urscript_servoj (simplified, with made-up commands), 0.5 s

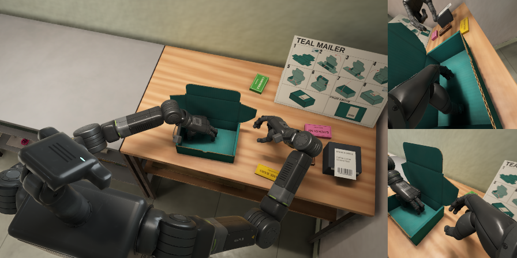R joints 29 40 8 77 81 -85 -20, 505 -378 914, -6 53 -84, 93 34 15, 39, tips 14 20 124, 24 74 126, 6 74 125, -10 40 66, -21 39 60. L joints 55 -2 -65 65 57 -57 -19, 485 -158 797, 1 -1 -100, -31 95 -1, 78, tips 15 -1 124, 24 -93 125, 6 -94 125, -10 -40 66, -21 -39 59. Torso joints 296. Base. Camera -88 -335 1969, 45 16 -88, 28 -96 -4
right: servoj([0.5092, 0.7044, 0.1422, 1.3388, 1.4168, -1.4819, -0.3480])
right: rq_move(151)
right: set_thumb([0.014, 0.020, 0.124])
right: set_index([0.024, 0.074, 0.126])
right: set_middle([0.006, 0.074, 0.125])
right: set_ring([-0.010, 0.040, 0.066])
right: set_little([-0.021, 0.039, 0.060])
left: servoj([0.9595, -0.0299, -1.1297, 1.1317, 0.9947, -1.0019, -0.3285])
left: rq_move(49)
left: set_thumb([0.015, -0.001, 0.124])
left: set_index([0.024, -0.093, 0.125])
left: set_middle([0.006, -0.094, 0.125])
left: set_ring([-0.010, -0.040, 0.066])
left: set_little([-0.021, -0.039, 0.059])
set_torso([0.296])
set_base([0.000, 0.000, 0.0000])

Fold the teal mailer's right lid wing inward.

right: servoj([0.5378, 0.7021, 0.1524, 1.2874, 1.3602, -1.4454, -0.0400])
right: set_thumb([0.015, 0.020, 0.124])
right: set_ring([-0.010, 0.041, 0.066])
left: servoj([0.9402, -0.0216, -1.1336, 1.1191, 0.9975, -0.9854, -0.3504])
left: rq_move(46)
left: set_thumb([0.014, 0.003, 0.124])
left: set_middle([0.006, -0.088, 0.126])
set_base([0.000, 0.000, -0.0003])
